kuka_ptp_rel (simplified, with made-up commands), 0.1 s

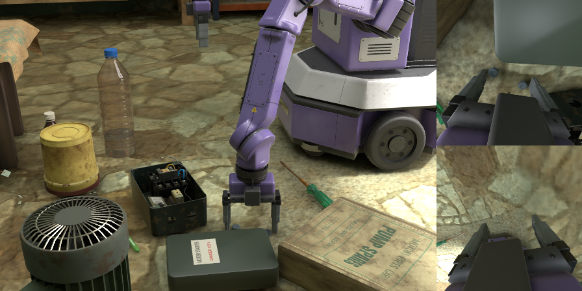R joints 127 44 58 108 85 93 -154, 477 -178 284, 0 0 -100, 0 -100 0, 94. L joints 116 23 -19 92 25 -27 44, 436 480 15, 0 1 -100, 99 -13 0, 94. Torso joints 12. Camera 619 1444 661, -11 -90 -42, -99 12 -1

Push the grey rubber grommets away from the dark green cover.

L: PTP_REL {A1 0.09, A2 0.50, A3 0.42, A4 -0.07, A5 -1.62, A6 0.12, A7 -2.71}
